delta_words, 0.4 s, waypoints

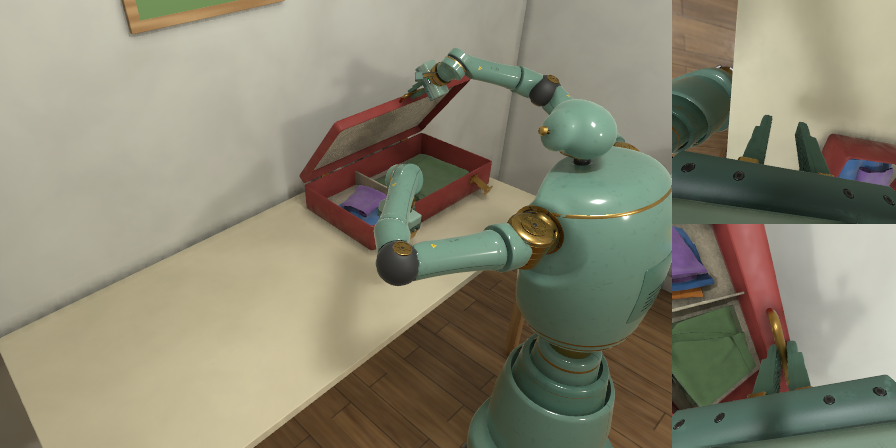R 229 616 1611, -50 62 60, -41 -78 47, 10. L 127 846 1107, -8 99 7, -66 -10 74, 30. Base. Camera 1037, -2 57 82, 100 4 0

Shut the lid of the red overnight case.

R left 26 down 3 near 2 ccw 1 close 3 L away 1 B489491490
